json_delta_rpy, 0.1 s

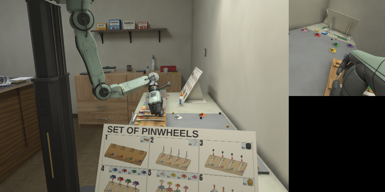R 510 39 68, 27 -13 -96, -22 -97 7, 7, tips 22 37 129, 24 75 131, 8 52 86, -14 50 75. Base. Camera 476 -1281 498, -5 97 -22, 100 5 -2

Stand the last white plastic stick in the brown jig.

{"arm": {"position": {"x": 0.0, "y": 0.0, "z": 8.0}, "grip": 0.07, "ring": {"ring_x": 0.0, "ring_y": -0.2, "ring_z": 1.3}}}
